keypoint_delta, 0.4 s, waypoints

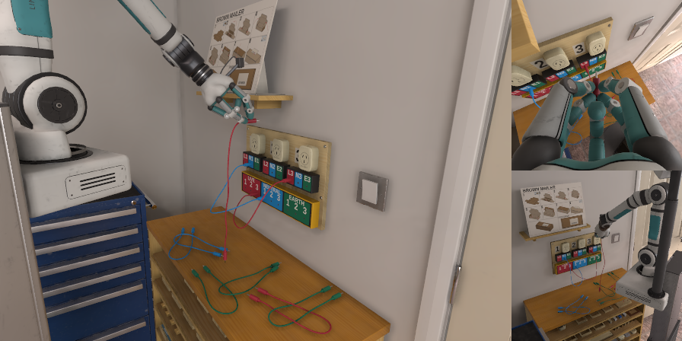R -30 95 925, 70 71 10, -48 57 -66, 17, tips 0 -18 147, 17 -6 147, 4 9 144, 12 -17 94, -10 -1 144. Camera 593, 0 26 97, 100 -2 0

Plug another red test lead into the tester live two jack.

R500500500498502497502497503i500500500m494494495r500500500l507505495
